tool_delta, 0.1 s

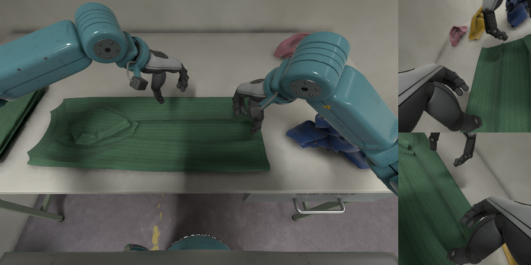R 118 373 279, 5 99 -13, -34 14 93, 56, tips 15 12 124, 21 82 125, 4 82 125. L -75 363 363, 0 100 0, -72 0 -70, 55, tips 15 -12 125, 21 -82 126, 4 -83 126. Base. Head 0 57. Camera 1291, 0 84 54, 100 0 0

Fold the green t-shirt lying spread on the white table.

R508503500500500500501t500500500i500500500m500500500 L500500500500500500501t500500500i500500500m500500500 B500493500
